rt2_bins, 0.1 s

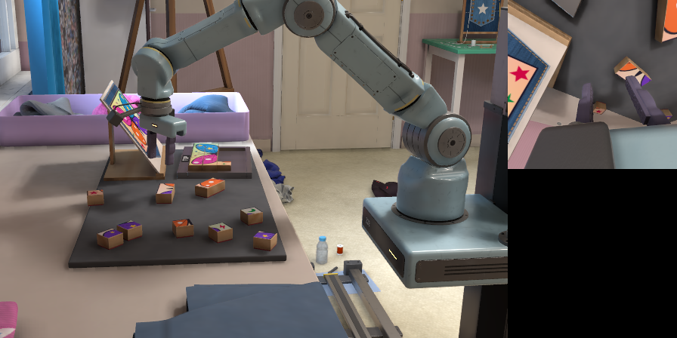R 666 -45 91, 7 -3 -100, -67 74 -7, 44. Camera 625 1346 482, -12 -95 -30, -99 12 1

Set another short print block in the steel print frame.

0 144 137 126 130 128 107 99
